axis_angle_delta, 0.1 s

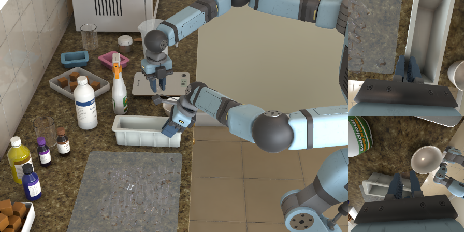R 719 -271 1039, 0 0 -100, -96 -28 0, 21. L 700 -88 981, 53 -10 -84, -18 -98 0, 11. Camera 796 1314 2032, -7 -81 -58, -100 9 -2

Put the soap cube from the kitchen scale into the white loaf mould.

right position: 2.4 4.7 0.4; rotation: 0.05 -0.02 -1.00 9.5; gripper: 1.6
left position: 0.0 0.0 0.0; rotation: 0.00 0.64 -0.77 0.1; gripper: 1.0
